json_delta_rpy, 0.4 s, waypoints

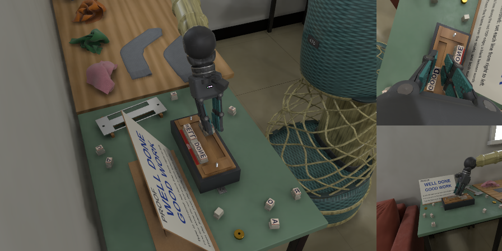R 674 216 122, 0 43 -90, 100 1 0, 19. Camera 973 863 822, -24 -67 -70, -94 35 -2

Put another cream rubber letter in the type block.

{"arm": {"position": {"x": 0.5, "y": -0.9, "z": -15.4}, "rotation": {"roll": -1.1, "pitch": 0.1, "yaw": -0.5}, "grip": 0.00}}
